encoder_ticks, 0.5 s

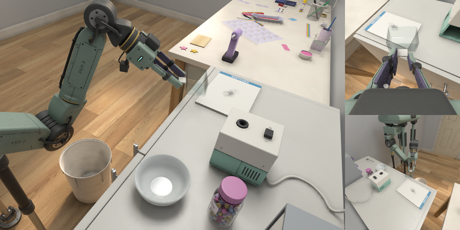R joints -99 43 21 119 -55 -105 10, 471 497 866, 71 34 -62, 43 -90 -1, 25. Torso joints 523. Camera 692 -31 1239, -28 69 -67, 88 46 10
927,2538,2287,3403,1421,850,2162,25,523

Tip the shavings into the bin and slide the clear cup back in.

901,2521,2421,3443,1249,892,2205,0,523
